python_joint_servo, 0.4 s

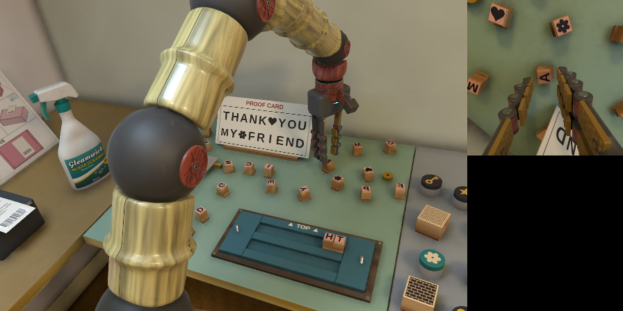R joints 26 25 21 77 0 56 -60, 619 -290 62, -1 0 -100, -56 83 0, 33. Torso joints 132. Base. Camera -248 -199 675, 81 14 -57, 10 -99 -11
arm.servo_j([0.457, 0.440, 0.372, 1.352, -0.005, 0.976, -1.046])
arm.gripper.move(0.033)
torso.move(0.132)
base.move(0.000, 0.000, 0.000)

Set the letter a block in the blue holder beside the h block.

arm.servo_j([0.460, 0.453, 0.386, 1.356, -0.004, 0.948, -1.079])
